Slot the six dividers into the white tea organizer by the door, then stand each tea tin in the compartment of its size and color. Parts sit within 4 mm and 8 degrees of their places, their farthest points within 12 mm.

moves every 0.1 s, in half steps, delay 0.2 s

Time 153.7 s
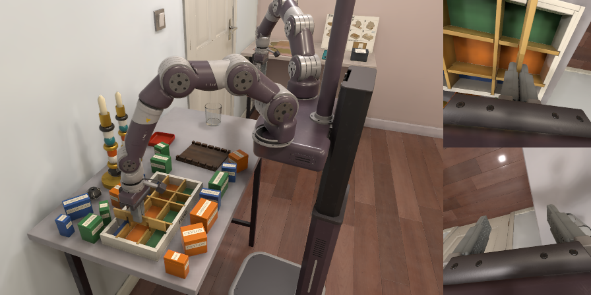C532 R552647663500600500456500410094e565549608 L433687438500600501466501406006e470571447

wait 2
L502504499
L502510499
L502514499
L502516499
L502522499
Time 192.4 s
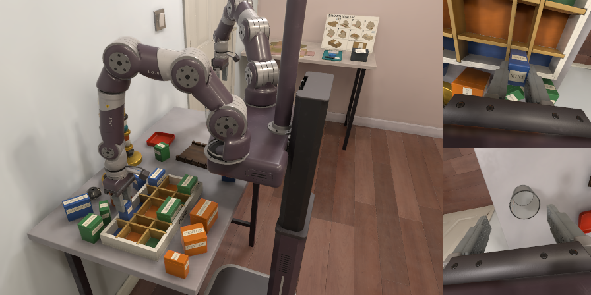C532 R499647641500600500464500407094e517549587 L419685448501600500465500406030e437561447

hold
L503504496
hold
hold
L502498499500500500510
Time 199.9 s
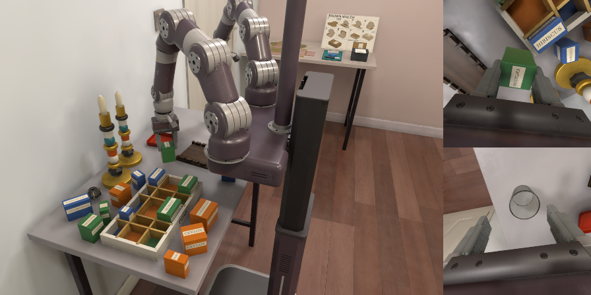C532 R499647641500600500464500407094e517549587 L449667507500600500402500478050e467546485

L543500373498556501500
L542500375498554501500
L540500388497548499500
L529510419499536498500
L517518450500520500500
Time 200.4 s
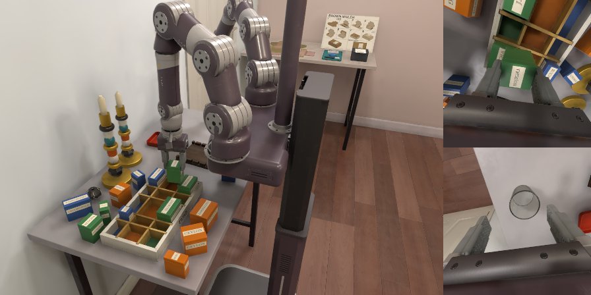C532 R499647641500600500464500407094e517549587 L460667476500600500403500525050e467541470

L508514477498510501500
hold
L501498497
hold
L501502497
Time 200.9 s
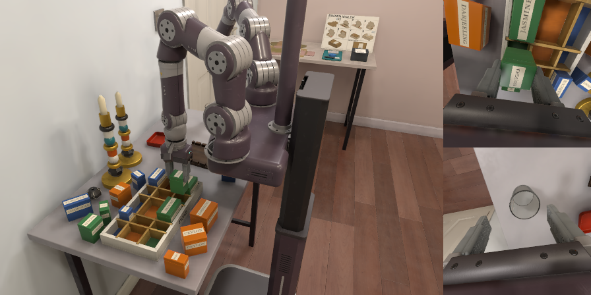C532 R499647641500600500464500407094e517549587 L462670470500600499406500535050e470544464

L501520497502500499500
L501540497
L501554497
L499558498
L500552496
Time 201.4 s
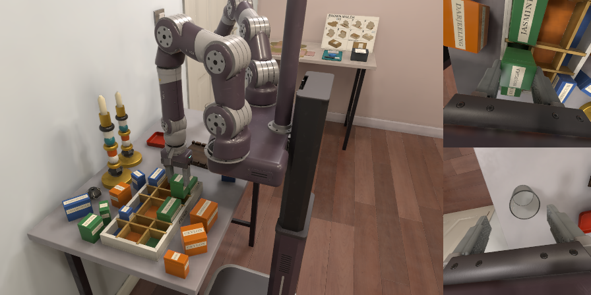C532 R499647641500600500464500407094e517549587 L462678470501600499406501535050e468551465

L502542495
L501536497
L501528497
L501516497
hold
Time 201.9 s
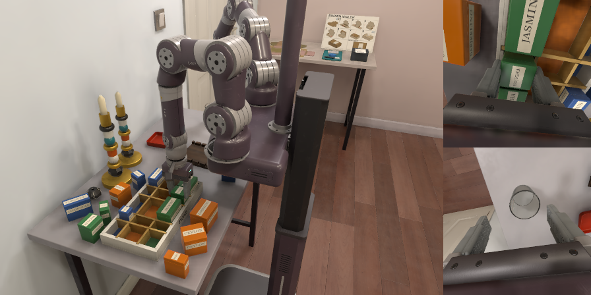C532 R499647641500600500464500407094e517549587 L462689470501600499406501535050e468563465

hold
hold
L501500497
hold
hold
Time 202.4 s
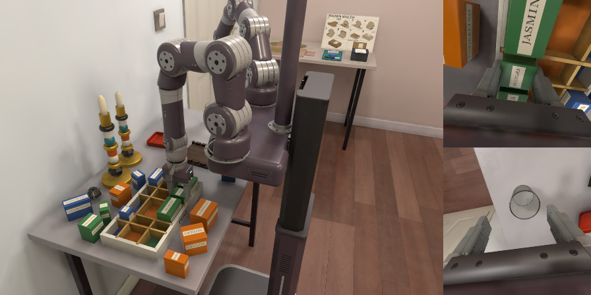C532 R499647641500600500464500407094e517549587 L462690470501600500406501535050e468563465

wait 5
L501498497500500500510
L501500497500500500508
hold
hold
hold
L501488497
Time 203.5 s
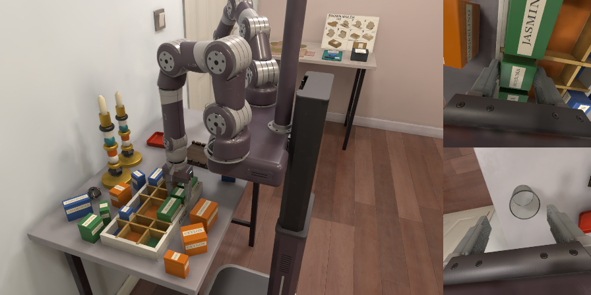C532 R499647641500600500464500407094e517549587 L462690470501600499406501535058e468563465

L499472498
L484456491
L462446480
L463456477
L479478486
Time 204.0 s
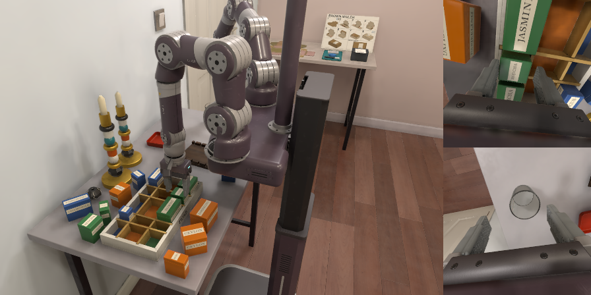C532 R500647641500600500464500407094e517549587 L458682468500600500406501535058e465555464

Le492496502
Le481498508
hold
hold
hold
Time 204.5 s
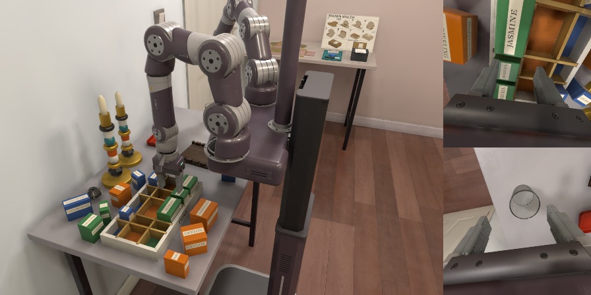C532 R499647641500600500464500407094e517549587 L456679467501600500406501535058e462552463

hold
hold
L491500491501500502508
L451498472
L412498454500502500500
L399500447
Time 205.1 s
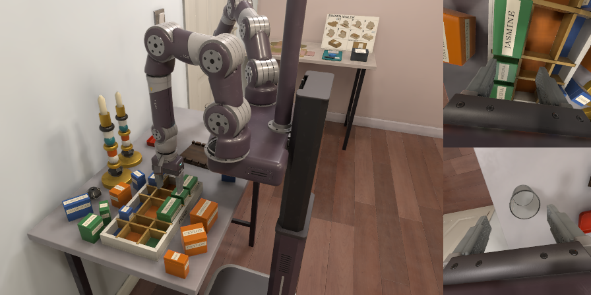C532 R500647641499600500464500407094e517549587 L452679465500600500406500535066e459552461

L402500452
L415496459
L435494467
L452494473500502500500
L454496477
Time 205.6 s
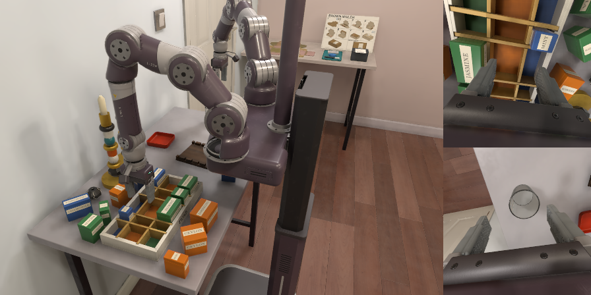C532 R499647641500600500464500407094e517549587 L429679454501600500407501536066e438553452

L452498478
L442498472
L418498457501502502500
L399500447
L393500444499502503500
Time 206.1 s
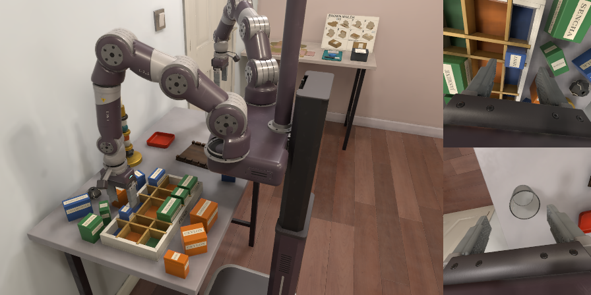C532 R499647641500600500464500407094e517549587 L414679447501600501407501537066e434555446

L408504451
L436512466
L467518481
L489512492
hold
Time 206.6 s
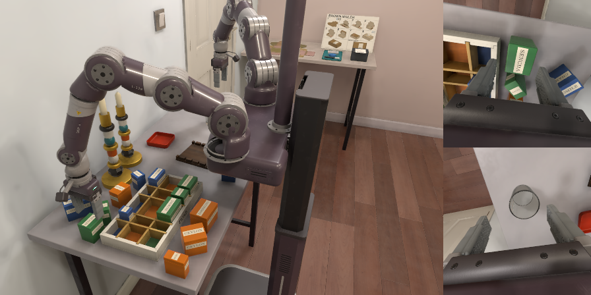C532 R499647640500600500464500407094e517549587 L394681437501600501407501538066e429564438

L502498499
hold
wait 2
L500500500
hold
hold
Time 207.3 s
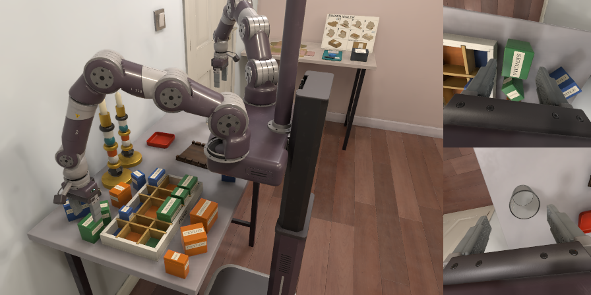C532 R499647641500600500464500407094e517549587 L393682437500600500407500538066e429564438

hold
Re500508496 L504518500
L503538501
L502544499
L501536497
L504524498
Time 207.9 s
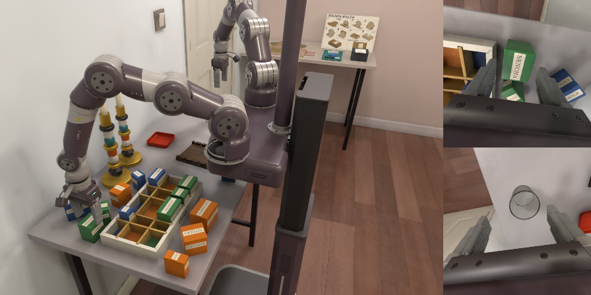C532 R499647641500600500464500407094e517549587 L394687438501600500407500538066e427570439

hold
hold
L502498499
L501498497500500500460
L501498497500500500460
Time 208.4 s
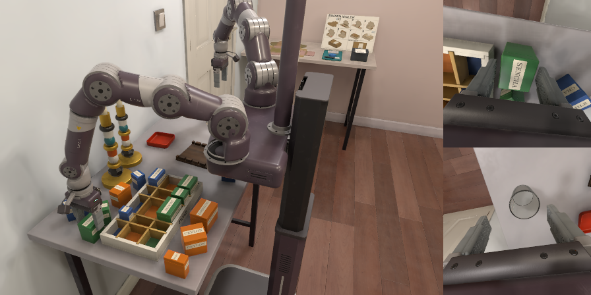C532 R499647641500600500464500407094e517549587 L394691437500600500407500538066e426572439

L502498499500500500460
L502500499500500500490
L502500499500500500490
L502500499500500500490
hold
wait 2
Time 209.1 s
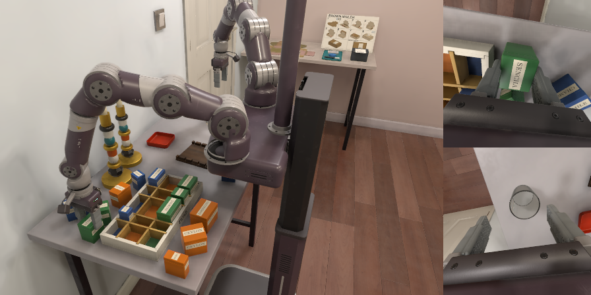C532 R499647641500600500464500407094e517549587 L394691437500600500407500538050e426572439

hold
L502484499
L504466498
L513438495
L531418490
L561420483
L591438474501498497500
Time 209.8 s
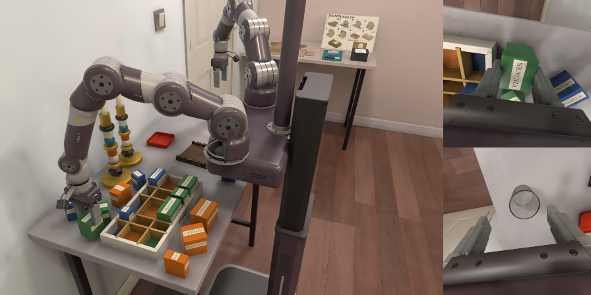C532 R499647641500600500464500407094e517549587 L395683437500600500407500538050e431562438

L608464469
L615486468499498498500
L619498468499496498500
L617500469
L611508470
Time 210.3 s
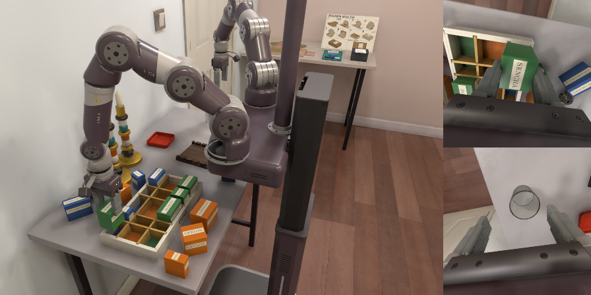C532 R499647641500600500464500407094e517550587 L420672431500600500407500536050e442547433

L601518473500498500500
L574528481
L543530486
L519520492
L505506497
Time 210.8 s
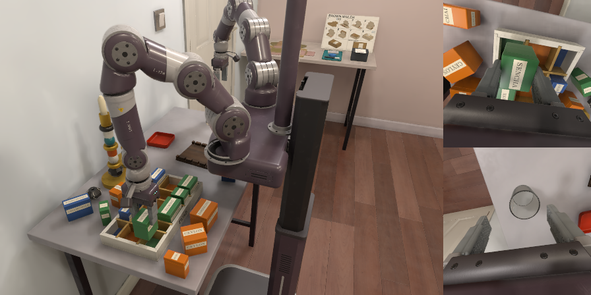C532 R499647641500600500464500407094e517550587 L444676425500600500406500535050e443550424

hold
hold
hold
hold
L502518499
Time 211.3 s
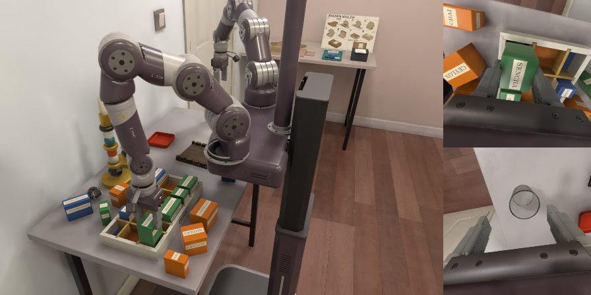C532 R499647641500600500464500407094e517550587 L445678424500600500406500535050e443551423

L502536499
L502544499
L501538497
L501532497
L504526498
